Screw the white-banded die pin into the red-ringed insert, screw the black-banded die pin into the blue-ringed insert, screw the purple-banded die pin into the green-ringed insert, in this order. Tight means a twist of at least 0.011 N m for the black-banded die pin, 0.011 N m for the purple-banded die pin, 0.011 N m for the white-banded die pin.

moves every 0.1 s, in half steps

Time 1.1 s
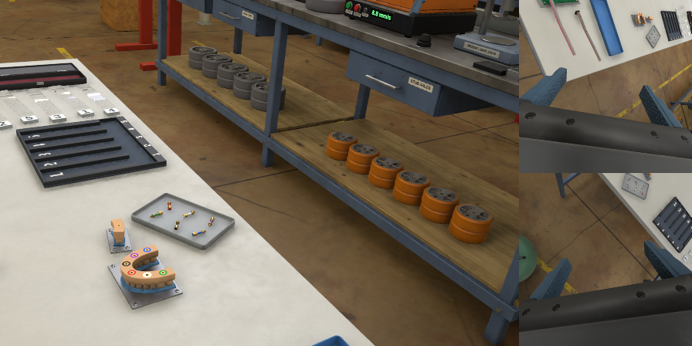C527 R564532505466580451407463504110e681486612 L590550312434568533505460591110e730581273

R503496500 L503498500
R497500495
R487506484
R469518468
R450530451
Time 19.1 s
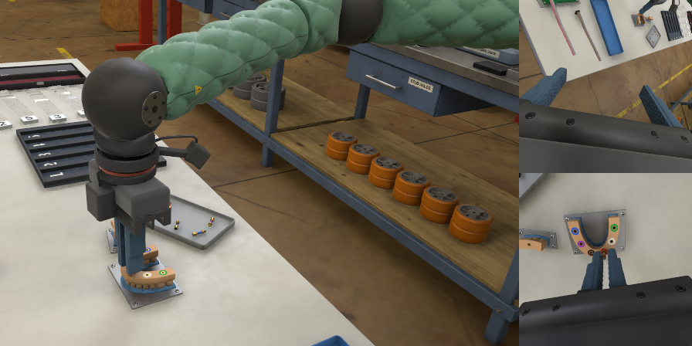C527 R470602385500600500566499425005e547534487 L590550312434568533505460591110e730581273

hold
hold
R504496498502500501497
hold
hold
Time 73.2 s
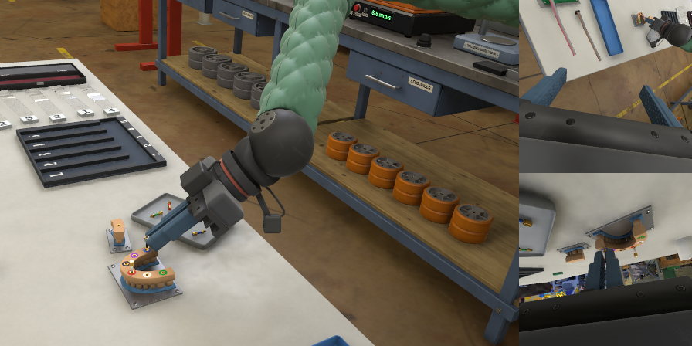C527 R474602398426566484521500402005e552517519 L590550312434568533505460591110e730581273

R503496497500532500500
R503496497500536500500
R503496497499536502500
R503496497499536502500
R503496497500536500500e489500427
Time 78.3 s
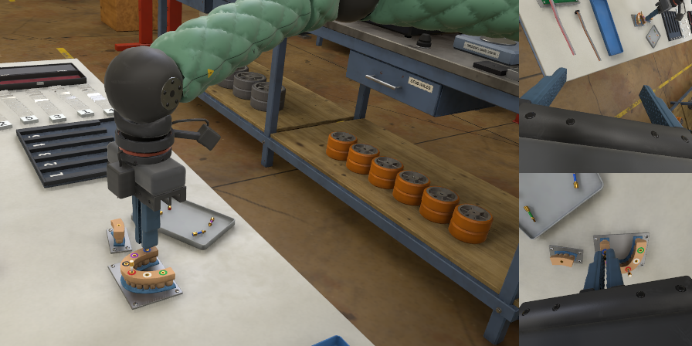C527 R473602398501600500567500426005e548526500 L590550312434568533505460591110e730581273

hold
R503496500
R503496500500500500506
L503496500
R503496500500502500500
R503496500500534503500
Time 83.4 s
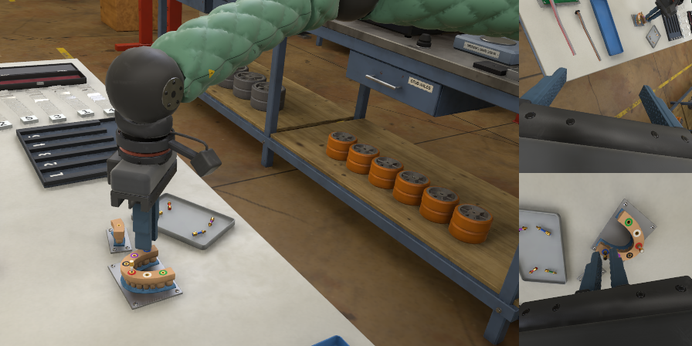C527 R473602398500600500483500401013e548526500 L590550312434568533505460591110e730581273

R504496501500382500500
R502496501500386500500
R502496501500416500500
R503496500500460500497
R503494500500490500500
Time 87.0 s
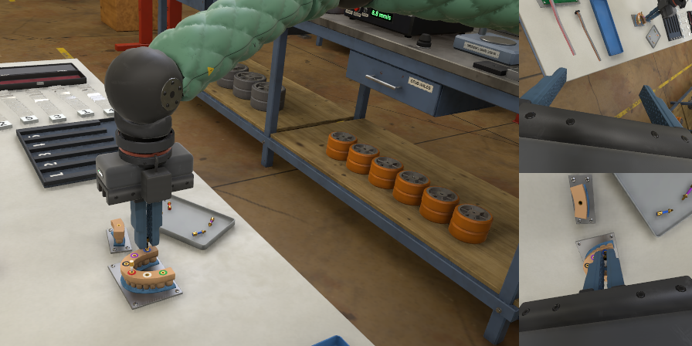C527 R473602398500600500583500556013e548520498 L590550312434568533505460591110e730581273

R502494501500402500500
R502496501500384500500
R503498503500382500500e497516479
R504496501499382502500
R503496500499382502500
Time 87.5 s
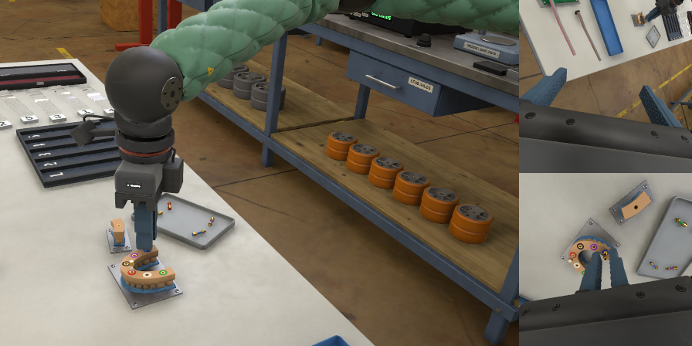C527 R473602398500600500496500600013e548522499 L590550312434568533505460591110e730581273

R503496500500384500500e498512477
R504496498500380500500
R503494500500382500500
R502496501500380500500
R503496500500382500500e498510477
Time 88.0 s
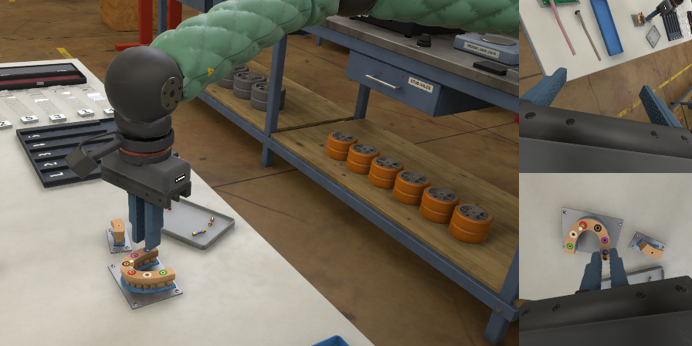C527 R473602398500600500417500556013e548523499 L590550312434568533505460591110e730581273

R504498501500382500500
R503494500500384500500
R503496500500382500500
R503496500500382500500e497512476
R503496500500382500500
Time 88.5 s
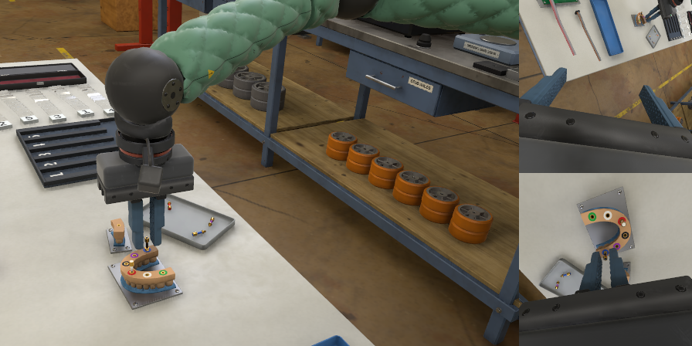C527 R473602398500600501416500446013e548524499 L590550312434568533505460591110e730581273

R503494500498384499500
R503496500498382499500
R502496501500382500500e498508477
R504496501500384500500
R503494500500382500497
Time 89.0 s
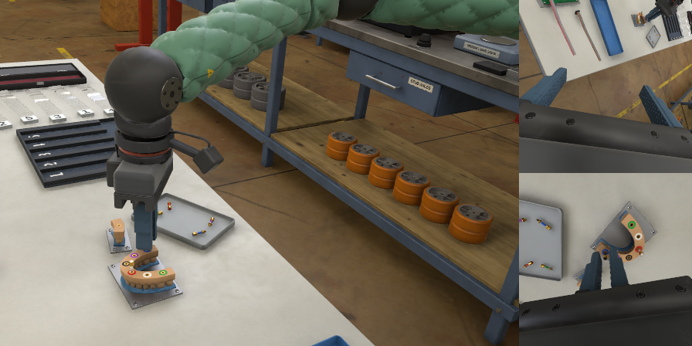C527 R473602398500600500504500400013e547525500 L590550312434568533505460591110e730581273

R503496500500380500497
R503496500500384500500e498510477
R504496501500416500497
R503494500499462502500
R503494500500490500497
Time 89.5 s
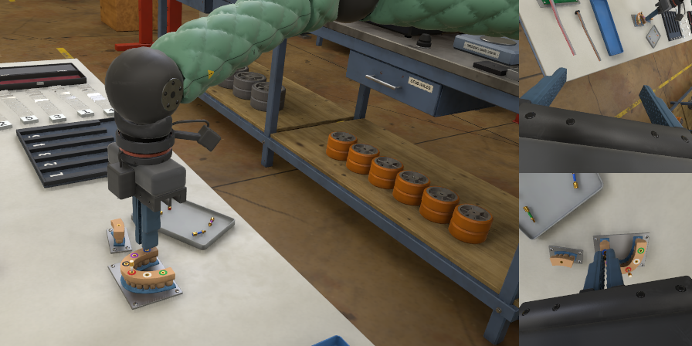C527 R473602398500600500567500426005e547526500 L590550312434568533505460591110e731581273

hold
hold
R503494500499500502506
hold
hold
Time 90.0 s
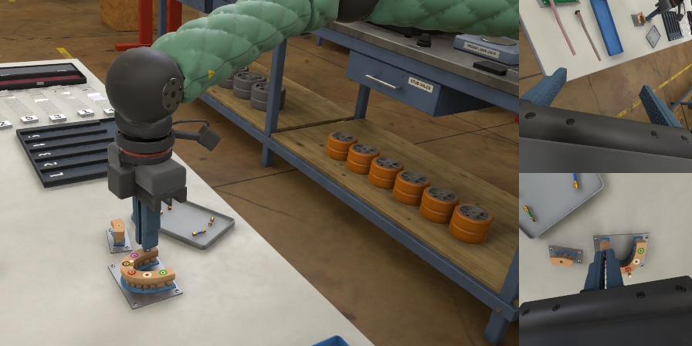C527 R473602398500600500567500426005e548526500 L590550312434568533505460591110e731581273

hold
hold
hold
R503492500
hold
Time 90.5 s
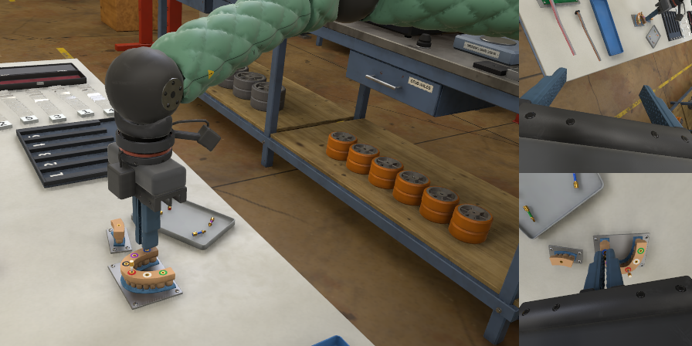C527 R473602398500600500567500426005e548526500 L590550312434568533505460591110e731581273

hold
R503492500500548500500
R503492500500594500500
R503492500500616500500e497502473
R503492500500616500500e497500473
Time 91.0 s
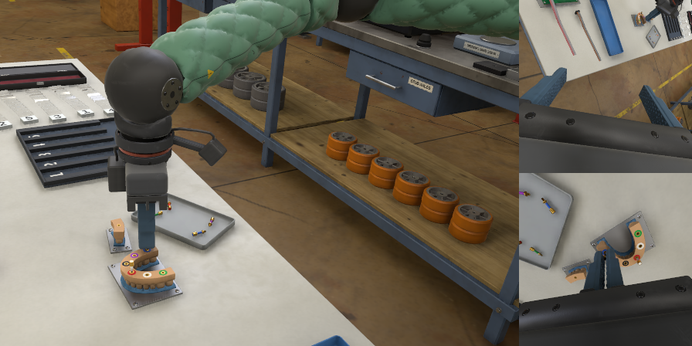C527 R473602398500600500511500401005e548526500 L590550312434568533505460591110e731581273

R503492500500618500500e497500473
R503492500502618501500
R503492500502618501500
R503492500500614500500
R503492500499614502500
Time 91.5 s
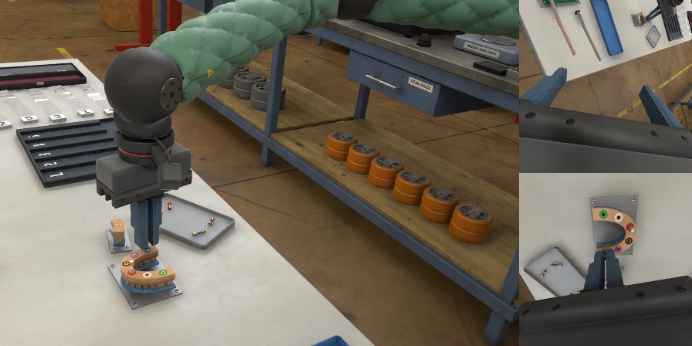C527 R473602398500600500426501432005e547525499 L590550312434568533505460591110e730581273

R503492500500618500500e498498475
R503492500500620500500
R503492500502618501500
R503494500502618501500
R503494500500616500500
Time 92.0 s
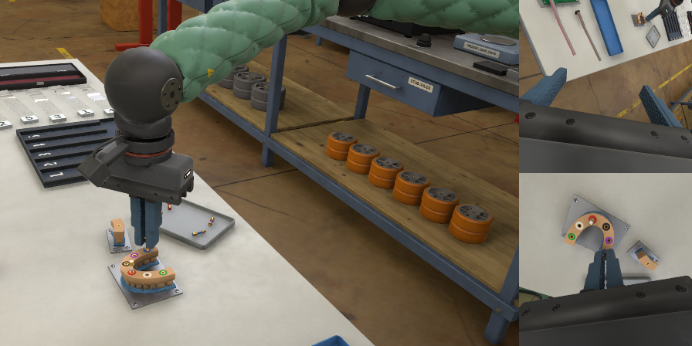C527 R473602398500600500408500539005e548523499 L590550312434568533505460591110e730581273

R503494500499618502500e497500476
R503494500502620501500
R503494500502616501500
R503494500500616500500
R502494501500618500500
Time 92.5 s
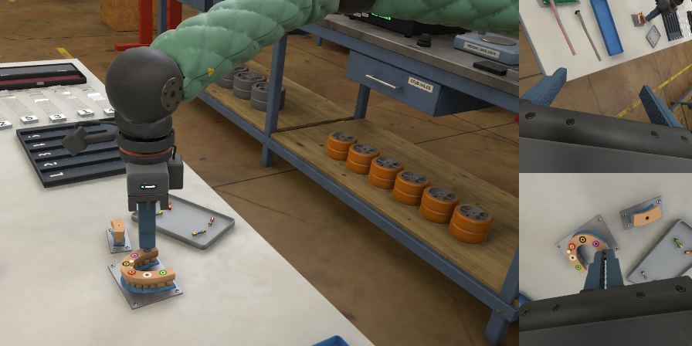C527 R473602398500600500489500599005e548522499 L590550312434568533505460591110e730581273

R502494501500620500500e497500473
R503494500502616501500
R503494500502616501500
R503494500500616500500
R503494500500604500510e498500475
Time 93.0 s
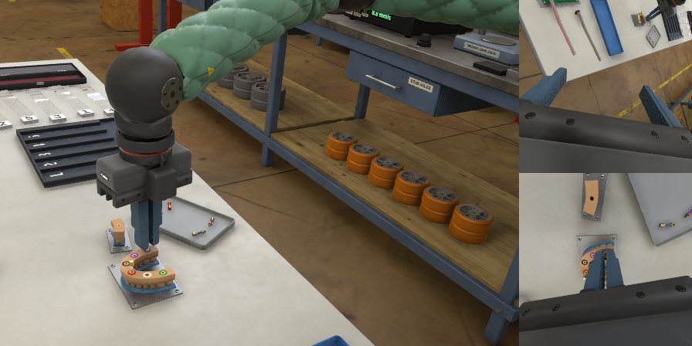C527 R473602398500600500580500560005e548521499 L590550312434568533505460591110e730581273

R502494501500526500508
R502494501500438500500
R502492501500392500500
R503496500500384500500
R503498500500382500500e498512477
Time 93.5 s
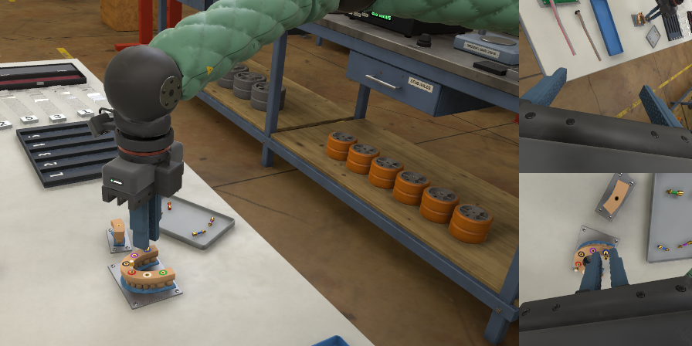C527 R473602398500600500541500591013e548521499 L590550312434568533505460591110e730581273

R504496501499380502500
R503494500499382502500
R504496501500384500500
R503496500500384500500e498512477
R503496500500384500500
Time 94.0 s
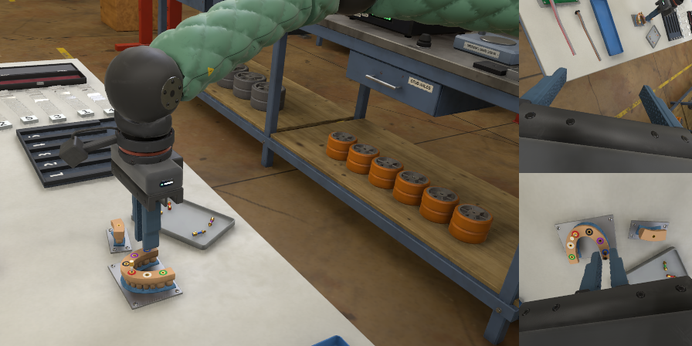C527 R473602398500600500433500574013e548522499 L590550312434568533505460591110e730581273

R503496500500380500500
R503494500500382500500
R502496501500384500500e498508477
R503496500500386500500
R503494500498382499500
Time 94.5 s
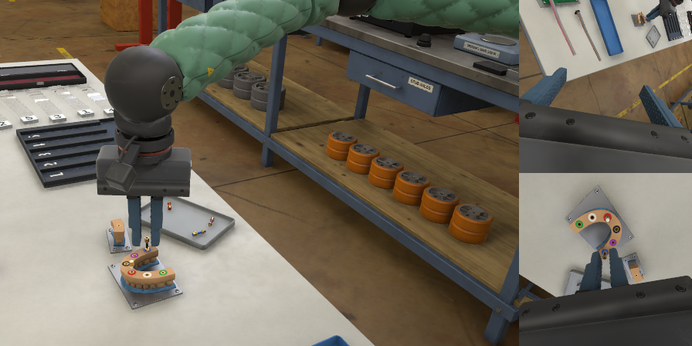C527 R473602398500600501402500480013e548523499 L590550312434568533505460591110e730581273

R504496501498382499500
R503496500500380500500
R503496500499382502500e497512479
R503496500500380500500
R503494503500382500500
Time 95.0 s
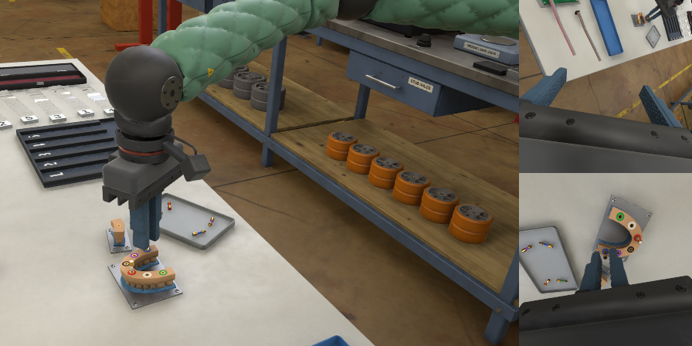C527 R473602398500600500470500405013e548525500 L590550312434568533505460591110e730581273

R503496500500382500500e498510477
R503496500500384500497
R503496500500382500497
R504496501500390500500
R502496501500430500497
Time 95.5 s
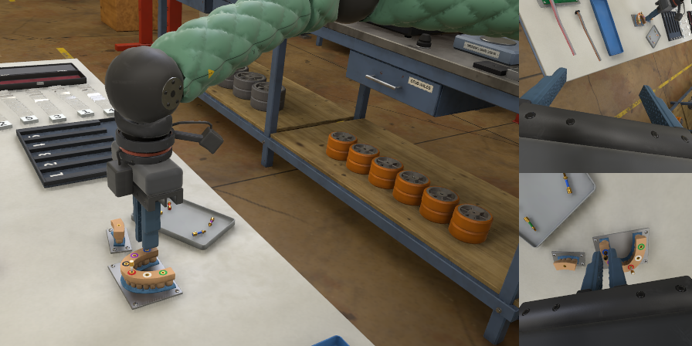C527 R473602398500600500563500423005e548526500 L590550312434568533505460591110e731581273

R503494500500472500500
R503494500500496500497
hold
hold
R503494500500500500506
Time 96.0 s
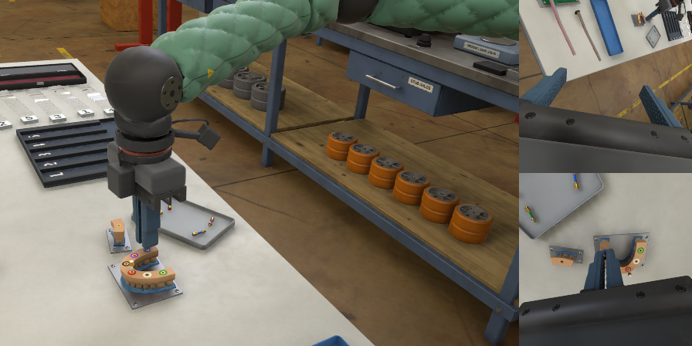C527 R473602398500600500567500426005e547527500 L590550312434568533505460591110e731581273

hold
hold
R503494500500546503500e497502476
R503496500500592503500
R503496500500614500500
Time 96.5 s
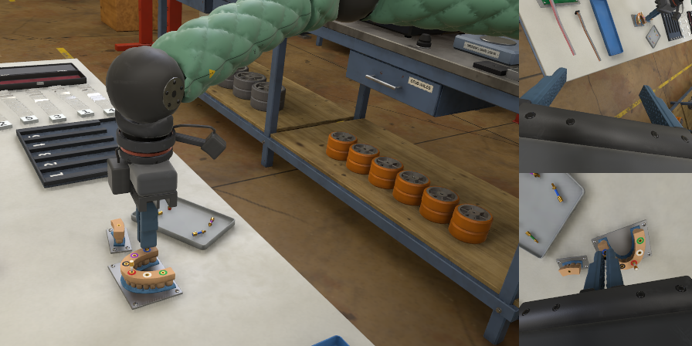C527 R473602398500600500532500405005e548526500 L591550312434568533505460591110e731580273

R503494500500618500500e498502475
R503494500500618500500
R503494500500620500500
R502494501500616500500
R503494500500618500500e498502477
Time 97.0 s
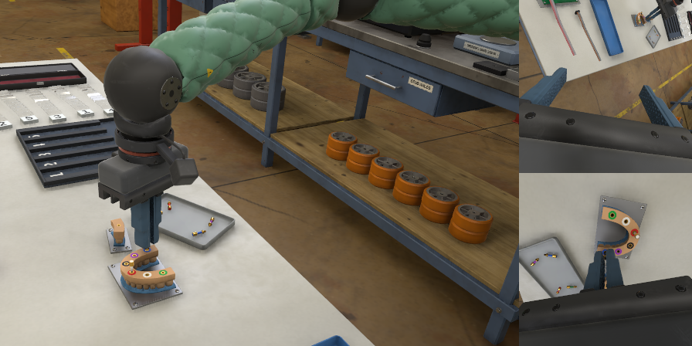C527 R473602398501600500434501425005e547525500 L590550312434568533505460591110e730581273

R503494500502618501500
R503494500502616501500
R503494500502616501500e498500475
R503494500499616502500
R503494500500618500500
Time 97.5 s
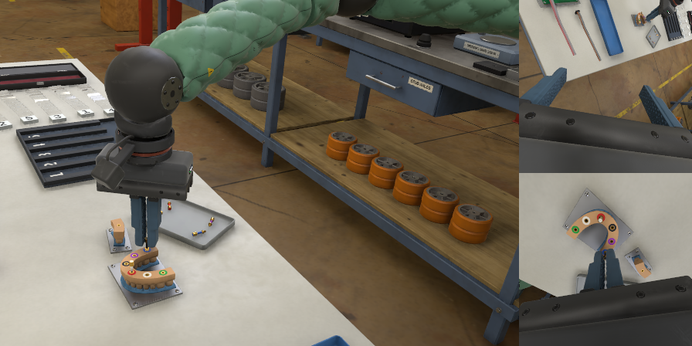C527 R473602398500600500402500519005e548523499 L590550312434568533505460591110e730581273

R502494501500620500500
R503494500502618501500e498498475
R503494500502618501500
R503494500502616501500
R503494500500618500500
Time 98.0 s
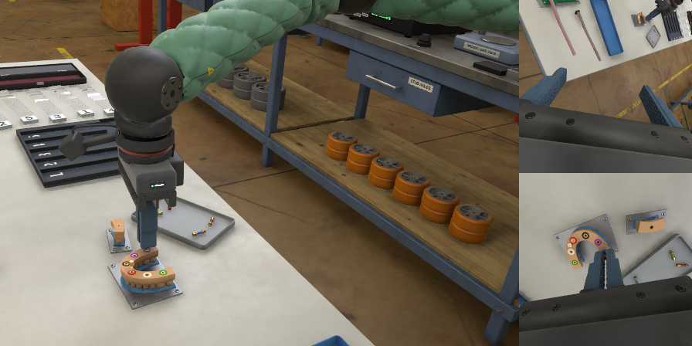C527 R473602398500600500459500591005e548522499 L590550312434568533505460591110e731581273

R503494500500616500500
R503494500500618500500e498498475
R503494500502618501500
R503494500502618501500
R503494500500618500500
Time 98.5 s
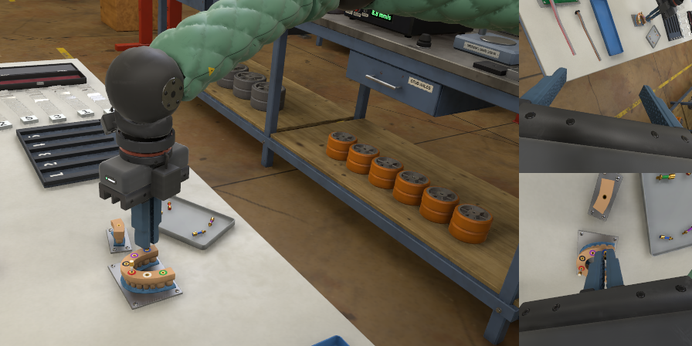C527 R473602398500600500566500575005e548520499 L590550312434568533505460591110e730581273

R503494500500602500510
R503494500500524500508e497506473
R503494500500440500500
R503494500500392500500
R503498503500384500500e497516479
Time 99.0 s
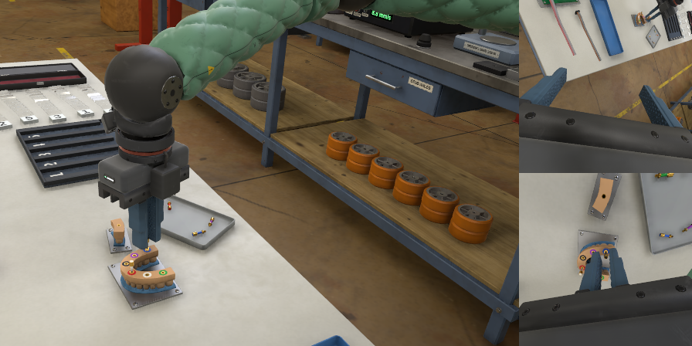C527 R473601398500600500550500586013e548521498 L591550312434568533505460591110e730581273

R503498503500380500500
R502496501500380500500
R503496500500382500500
R503496500498382499500e498510477
R503494500498382499500
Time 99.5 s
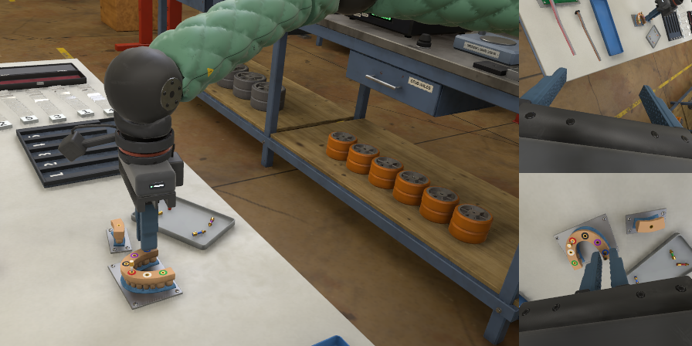C527 R473602398501600500450500586013e548522499 L590550312434568533505460591110e730581273

R503494500499380502500
R503494500499384502500
R503496500500382500500
R503496500500382500500e498508477
R503498500500382500500
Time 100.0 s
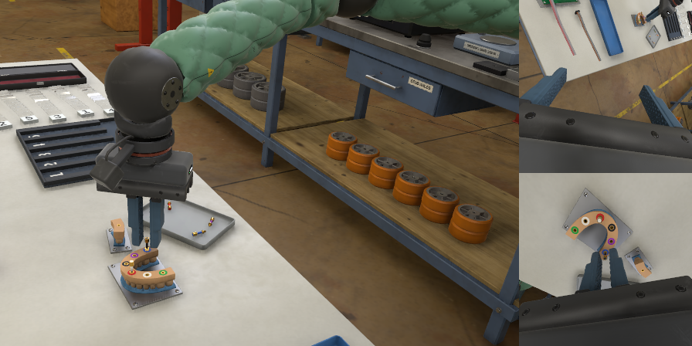C527 R473602398500600500400500500013e548524499 L590550312434568533505460591110e730581273

R503494500500384500500
R504498501500384500500
R503494500500382500500
R502494501500382500500e497512476
R503496500500384500500
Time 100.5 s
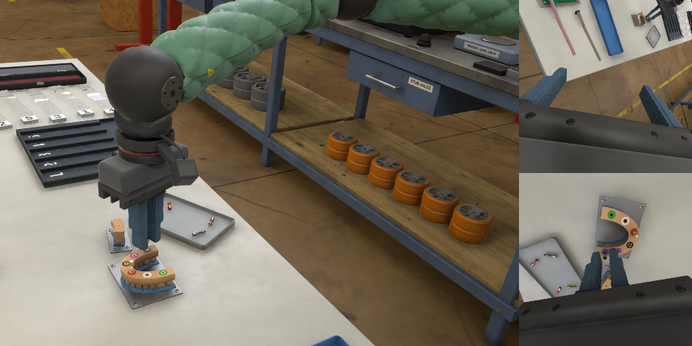C527 R473602398500600500451500413013e547525500 L590550312434568533505460591110e730581273

R503496500500382500500
R504496501500384500500e499510480
R504496501500382500497
R503496500500382500497
R503496500500390500497
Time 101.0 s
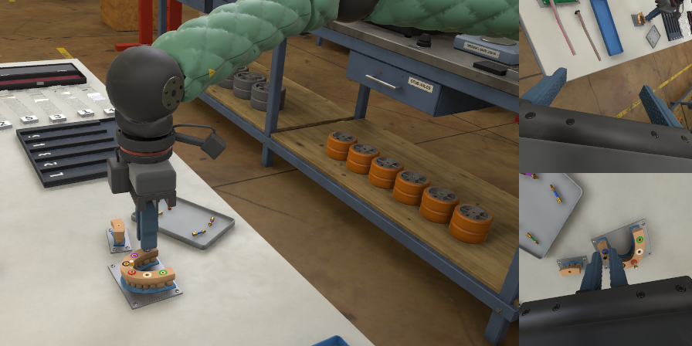C527 R473602398500600500550500413010e548526500 L590550312434568533505460591110e730581273

R502496501500428500497
R502494501500472500497
R503494500
R503494500500500500497
hold
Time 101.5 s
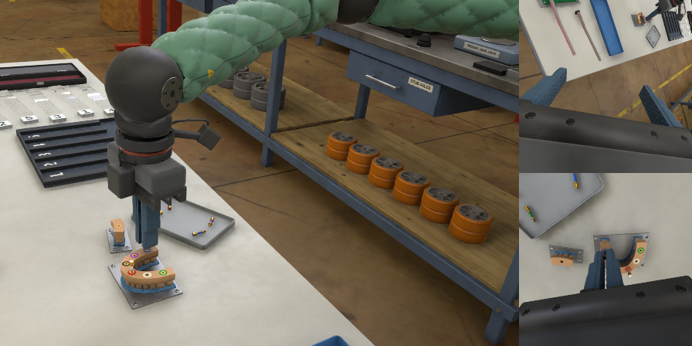C527 R473602398500600500567500426004e548527500 L590550312434568533505460591110e730581273

hold
R503494500500546500506e497502473
R503494500500592500500
R503494500502616501500
R503494500502618501500e497502473
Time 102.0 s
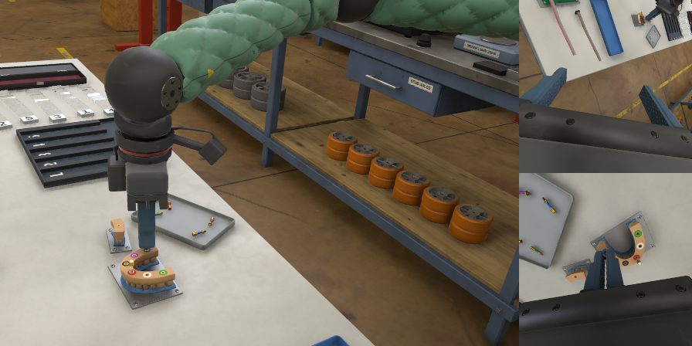C527 R473602398500600501512501401005e548526500 L590550312434568533505460591110e730581273

R503494500500620500500
R503494500499618502500
R503494500500618500500e498502477 Le493506502
R503494500500616500500
R503494500500616500500
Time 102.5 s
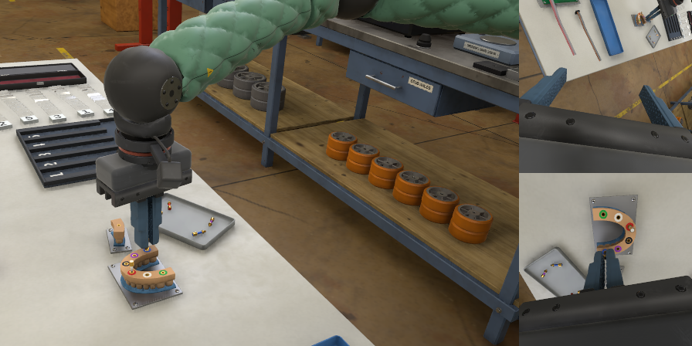C527 R473602398500600500420500440005e547524499 L590550312434568533505460591110e731581273

R503494500502616501500
R503494500502618501500e498500475
R503494500502618501500
R503494500499618502500
R503494500499620502500
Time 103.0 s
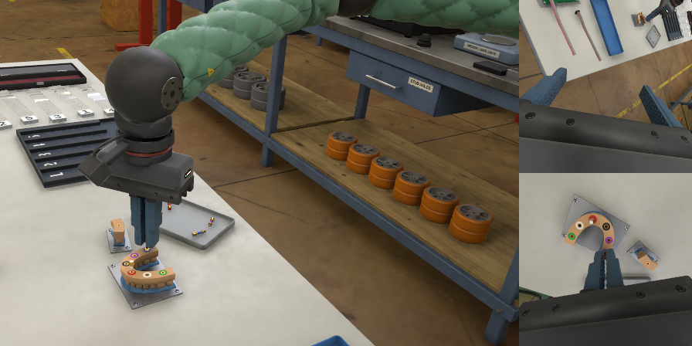C527 R473602398500600500409500540005e548523499 L590550312434568533505460591110e730581273

R503494500500618500500e497502473
R503494500500616500500
R503494500502616501500
R503494500502618501500
R503494500500618500500e497500473
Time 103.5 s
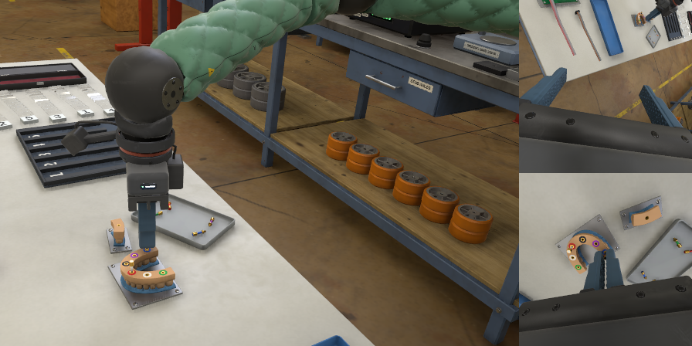C527 R473602398500600500487500599005e548522499 L590550312434568533505460591110e731580273

R503494500500618500500
R502494501500618500500
R502494501502618501500
R502494501500620500500e498496475
R503494500500604500510
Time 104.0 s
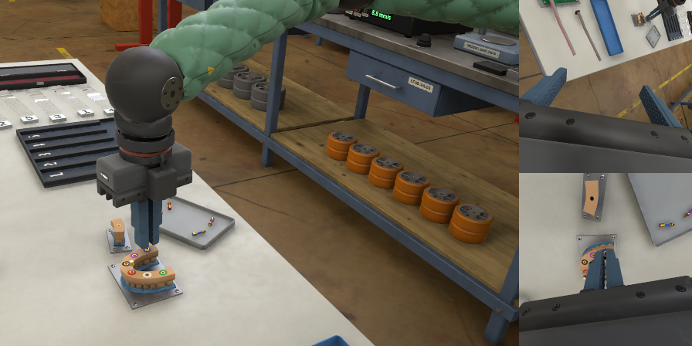C527 R473602398500600500579500561005e548520499 L590550312434568533505460591110e731580273

R503494500500526500508
R503494500502440501500
R502494501500394500500
R503496503500384500500
R504498501500382500500e499514480
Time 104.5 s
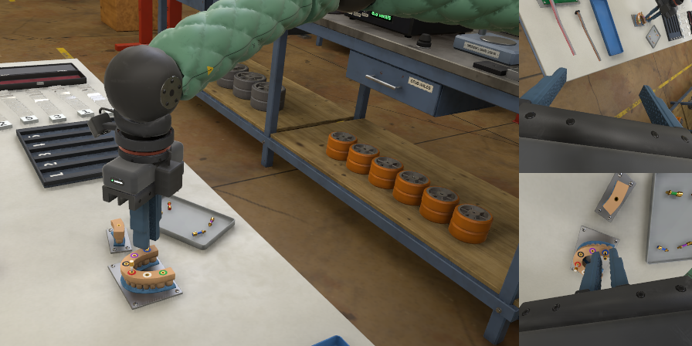C527 R473602398500600500530500595013e548521499 L590550312434568533505460591110e731580273

R504496498500382500500
R501494498500384500500
R503496500500380500500
R503496503499382502500e497510482
R503496500497380500500
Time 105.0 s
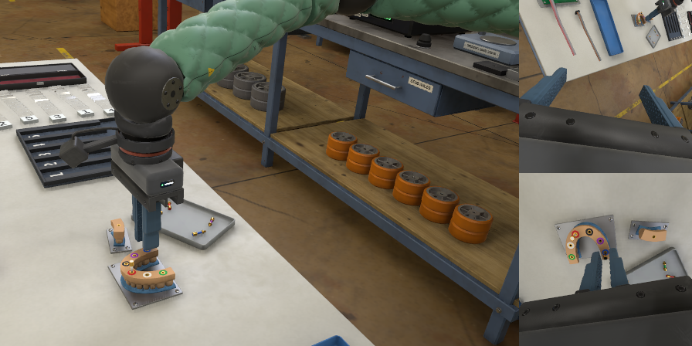C527 R473602398500600500433500574013e548523499 L590550312434568533505460591110e731580273

R503494500500382500500
R503496500500382500500
R503496500500384500500
R502498501500382500500e497512476
R503496500500384500500
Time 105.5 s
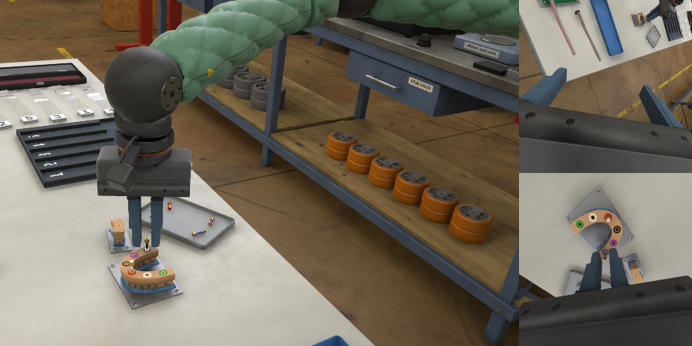C527 R473602398500600500402500479013e547524499 L590550312434568533505460591110e731580273

R503494500500384500500
R504494501500382500500
R504496501500382500500e499512480
R503496500500384500500
R503496500500384500500
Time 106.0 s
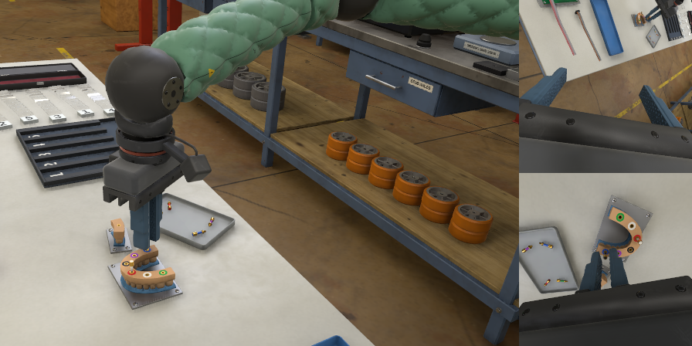C527 R473602398500600500469500405013e548525500 L590550312434568533505460591110e731581273

R503496500500382500500e497510476
R504496501500382500497
R503494500500382500500
R502498501500390500497
R502496501500430500500
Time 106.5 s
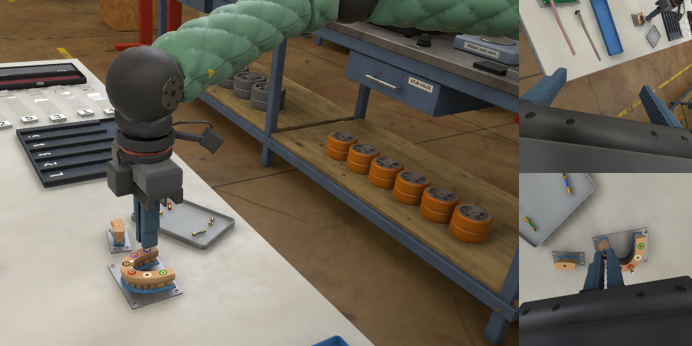C527 R473602398500600500563500423006e548527500 L590550312434568533505460591110e731580273

R503496500500472500497
hold
R503496500500500500500
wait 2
R503496500500500500506
R503496500500508500500
R503496500500546500500e498500475
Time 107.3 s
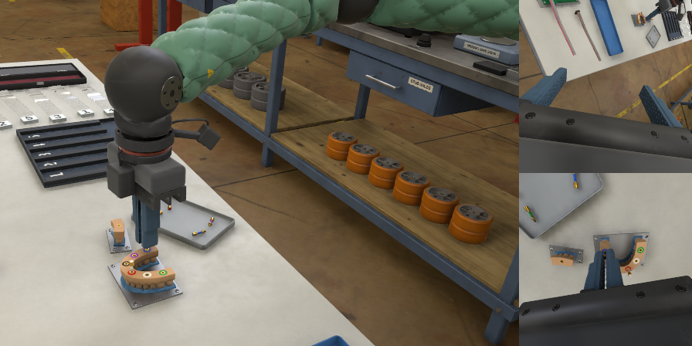C527 R473602398500600500566500425005e547527500 L590550312434568533505460591110e731580273

R503496500500588500500
R503496500502612501500
R503496500502616501500
R503496500500618500500e498504477
R503496500499618502500
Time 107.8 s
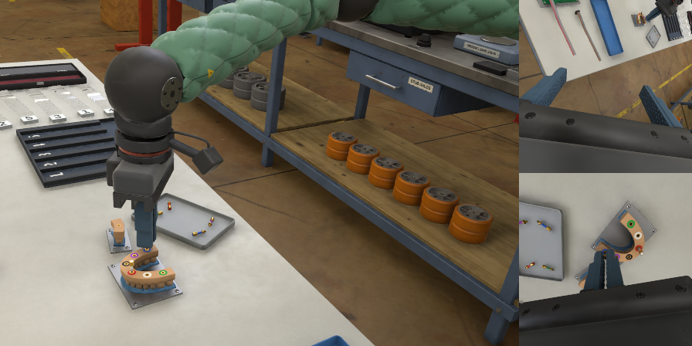C527 R473602398500600500480500402005e547525499 L590550312434568533505460591110e731580273

R503496500500618500500
R503496500500618500500e498502477
R503496500500618500500
R503494500502616501500
R503494500502616501500
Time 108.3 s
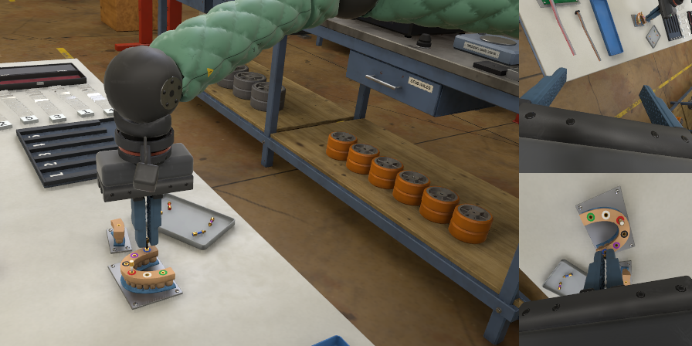C527 R473602398501600500405501468005e547524499 L590550312434568533505460591110e731580273

R503494500499618502500e497502479
R503494500499616502500 Le489510506
R503494500500616500500
R503494500502618501500
R503494500502618501500e498496475
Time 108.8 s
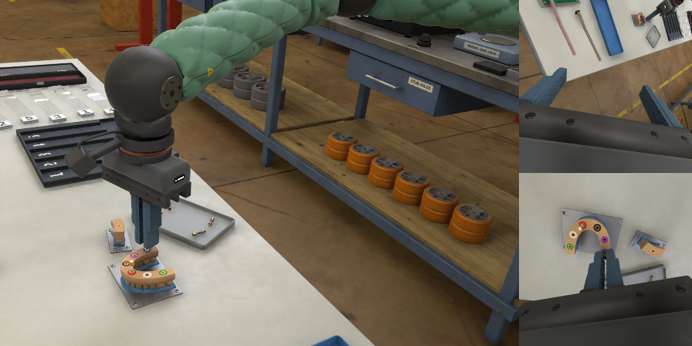C527 R473602398500600500425500566005e548523499 L590550312434568533505460591110e730581273

R503494500500616500500
R503494500500616500500
R503494500502618501500
R503494500502620501500
R502494501500618500500e497502473
